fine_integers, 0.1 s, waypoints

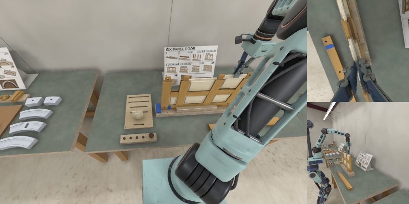R 458 -345 326, 0 0 -100, 100 -1 0, 6. Base. Camera -5 129 729, 61 -5 -79, -8 -100 0
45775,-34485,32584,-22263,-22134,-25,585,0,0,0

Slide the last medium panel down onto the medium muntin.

45790,-34512,31130,-22241,-22140,-86,15,24,44,1
